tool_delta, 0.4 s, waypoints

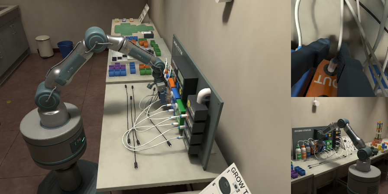R 111 778 1122, 16 99 0, -16 2 99, 19. Base. Camera 849, 0 56 83, 100 -1 0

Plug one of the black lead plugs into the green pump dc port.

R519512465498502491515 B500500500
